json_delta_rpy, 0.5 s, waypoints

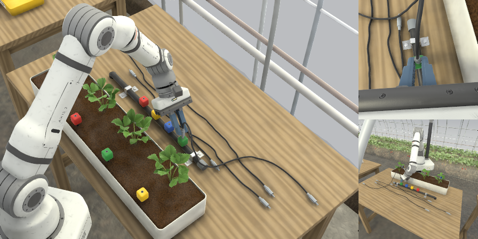R 477 -295 81, -39 -42 -82, -73 69 0, 11. Base. Camera -438 -504 1252, 62 15 -77, 24 -97 1

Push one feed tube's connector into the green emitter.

{"arm": {"position": {"x": -2.0, "y": -0.7, "z": -23.3}, "rotation": {"roll": 1.2, "pitch": -1.1, "yaw": 0.3}, "grip": 0.00}, "base": {"forward": -0.2, "left": 0.0, "turn_left": 0.0}}
